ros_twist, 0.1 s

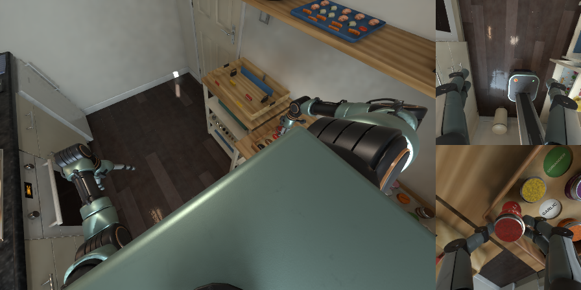R 297 -644 958, 9 -9 -99, -70 71 -12, 45, tips 0 -31 145, 12 31 146, -12 31 146. L 544 237 1009, 0 0 -100, 0 -100 0, 126, tips 0 75 145, 12 -74 147, -12 -74 147. Base. Camera 106 -40 1687, 39 -28 -88, -58 -82 0

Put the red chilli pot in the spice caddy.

right_twist: {linear: {x: 0.004, y: 0.003, z: -0.002}, angular: {x: 0.00, y: 0.00, z: 0.00}}
right_gripper: {position: 0.031}
right_thumb: {thumb_x: 0.000, thumb_y: 0.000, thumb_z: 0.000}
right_index: {index_x: 0.000, index_y: 0.000, index_z: 0.000}
right_middle: {middle_x: 0.000, middle_y: 0.000, middle_z: 0.000}
left_twist: {linear: {x: 0.000, y: 0.000, z: 0.000}, angular: {x: 0.00, y: 0.00, z: 0.00}}
left_gripper: {position: 0.126}
left_thumb: {thumb_x: 0.000, thumb_y: 0.000, thumb_z: 0.000}
left_index: {index_x: 0.000, index_y: 0.000, index_z: 0.000}
left_middle: {middle_x: 0.000, middle_y: 0.000, middle_z: 0.000}
cmd_vel: {linear: {x: 0.000, y: 0.000}, angular: {z: 0.00}}
